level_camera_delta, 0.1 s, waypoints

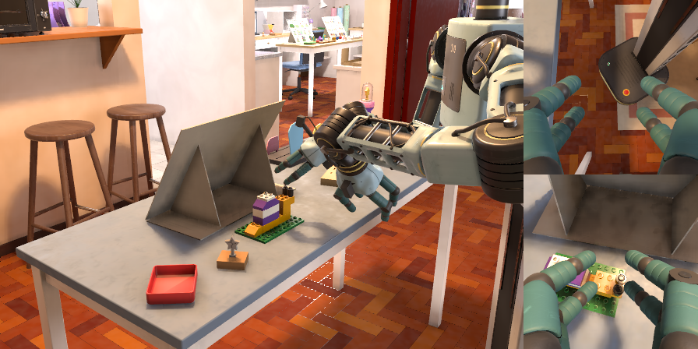R 61 421 1227, -68 66 31, 41 -1 91, 28, tips 19 -22 131, 19 22 131, -19 22 131, -19 -22 131. L 218 401 968, 39 79 47, 77 0 -64, 58, tips 19 37 131, 19 -37 131, -19 -37 131, -19 37 131. Base. Camera 1353, 0 33 94, 100 1 0

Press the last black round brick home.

R503493507501501500500t500500500i500500500m500500500r500500500 L500500500500500500501t500500500i500501500m500501500r500499500 B500500500
